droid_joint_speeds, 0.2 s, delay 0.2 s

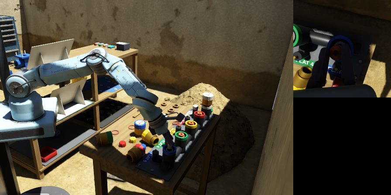R joints 16 69 -58 66 -77 -63 -46, 651 -463 133, 49 -20 -84, -37 -93 1, 22. Torso joints 583. Base. Camera 341 -1201 674, 25 88 -41, 97 -26 3

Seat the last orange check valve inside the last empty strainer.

[0.01, 0.06, 0.03, 0.00, 0.04, 0.06, -0.06, 0.83, 0.000, 0.000, 0.000, 0.00]
